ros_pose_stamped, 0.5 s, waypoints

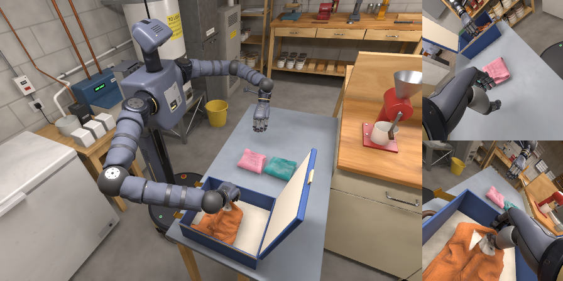R 479 -324 85, 2 17 -99, 12 98 17, 1, tips 16 41 123, 21 57 125, 4 57 124, -13 53 122, -27 55 109. L 519 132 135, 0 5 -100, 3 100 5, 35, tips 15 -22 124, 21 -72 125, 4 -72 125, -12 -72 122, -28 -74 109. Base. Camera 661 -824 854, -31 70 -64, 94 34 -9
right_pose: {position: {x: 0.4790, y: -0.3240, z: 0.0850}, orientation: {x: 0.062, y: 0.994, z: 0.086, w: 0.005}}
right_gripper: {position: 0.0008}
right_thumb: {thumb_x: 0.0161, thumb_y: 0.0409, thumb_z: 0.1227}
right_index: {index_x: 0.0213, index_y: 0.0569, index_z: 0.1249}
right_middle: {middle_x: 0.0037, middle_y: 0.0565, middle_z: 0.1242}
right_ring: {ring_x: -0.0129, ring_y: 0.0529, ring_z: 0.1219}
right_little: {little_x: -0.0272, little_y: 0.0547, little_z: 0.1090}
left_pose: {position: {x: 0.5188, y: 0.1317, z: 0.1355}, orientation: {x: 0.013, y: 1.000, z: 0.026, w: 0.001}}
left_gripper: {position: 0.0351}
left_thumb: {thumb_x: 0.0146, thumb_y: -0.0218, thumb_z: 0.1243}
left_index: {index_x: 0.0212, index_y: -0.0722, index_z: 0.1255}
left_middle: {middle_x: 0.0042, middle_y: -0.0715, middle_z: 0.1251}
left_ring: {ring_x: -0.0120, ring_y: -0.0720, ring_z: 0.1219}
left_little: {little_x: -0.0280, little_y: -0.0744, little_z: 0.1091}
base: {forward: 0.0000, left: 0.0000, turn_left: 0.000}

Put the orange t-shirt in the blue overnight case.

right_pose: {position: {x: 0.4805, y: -0.3102, z: 0.0751}, orientation: {x: 0.061, y: 0.991, z: 0.118, w: 0.007}}
right_gripper: {position: 0.0005}
right_thumb: {thumb_x: 0.0157, thumb_y: 0.0461, thumb_z: 0.1207}
right_index: {index_x: 0.0208, index_y: 0.0527, index_z: 0.1231}
right_middle: {middle_x: 0.0038, middle_y: 0.0551, middle_z: 0.1235}
right_ring: {ring_x: -0.0129, ring_y: 0.0528, ring_z: 0.1218}
right_little: {little_x: -0.0275, little_y: 0.0551, little_z: 0.1090}
left_pose: {position: {x: 0.5186, y: 0.1320, z: 0.1355}, orientation: {x: 0.013, y: 1.000, z: 0.026, w: 0.001}}
left_gripper: {position: 0.0353}
left_thumb: {thumb_x: 0.0148, thumb_y: -0.0219, thumb_z: 0.1244}
left_index: {index_x: 0.0211, index_y: -0.0718, index_z: 0.1255}
left_middle: {middle_x: 0.0042, middle_y: -0.0716, middle_z: 0.1251}
left_ring: {ring_x: -0.0120, ring_y: -0.0721, ring_z: 0.1219}
left_little: {little_x: -0.0279, little_y: -0.0742, little_z: 0.1091}
